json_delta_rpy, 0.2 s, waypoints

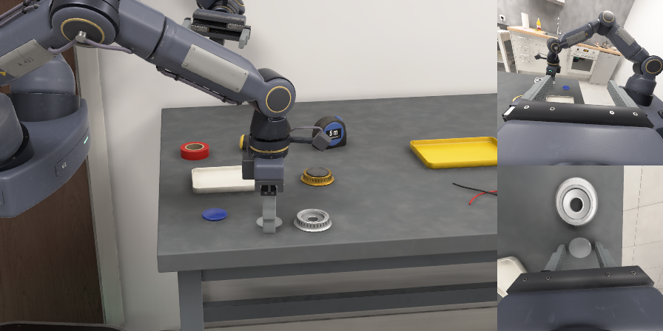R 581 -218 12, 0 0 -100, 5 -100 0, 57. L 449 116 250, -2 -100 -7, -99 1 15, 110. Camera 640 -1299 564, -8 92 -39, 100 8 -1

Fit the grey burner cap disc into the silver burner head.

{"right": {"position": {"x": 0.2, "y": 0.9, "z": 0.3}, "grip": 0.39}, "left": {"position": {"x": -0.2, "y": 0.1, "z": 0.1}}}
